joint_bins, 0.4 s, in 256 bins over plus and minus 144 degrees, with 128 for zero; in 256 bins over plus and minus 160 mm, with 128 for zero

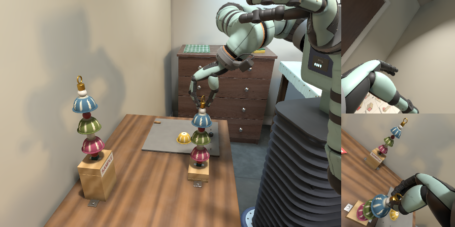R joints 107 16 -78 77 108 -125 154, 524 75 240, 0 0 -100, 87 -48 0, 9, tips 13 28 104, 20 49 105, 6 50 105. L joints 44 18 18 132 19 -81 105, 546 315 475, 94 -35 1, -33 -88 -34, 81, tips 13 10 103, 18 -89 104, 3 -90 105. Torso joints 234. Base. Camera 690 601 483, -13 -88 -45, -99 16 -1

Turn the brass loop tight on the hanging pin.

121 133 135 136 116 134 108 48 128 123 129 129 133 129 128 133 129 128 128 128 128 128 128 128 255 128 128 128 128 128 128 128 128 128 128 128 128 128
